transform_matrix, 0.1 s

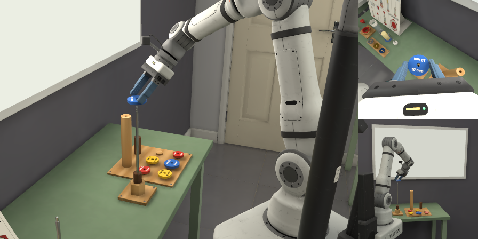R 553 167 343, 15 63 -77, 98 -22 1, 55. Base. Camera -427 766 762, 73 -56 -40, -60 -80 3
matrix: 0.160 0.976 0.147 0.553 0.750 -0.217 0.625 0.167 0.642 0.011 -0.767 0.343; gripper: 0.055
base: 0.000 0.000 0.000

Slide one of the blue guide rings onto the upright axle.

matrix: 0.160 0.976 0.148 0.552 0.749 -0.218 0.625 0.169 0.642 0.011 -0.766 0.332; gripper: 0.045
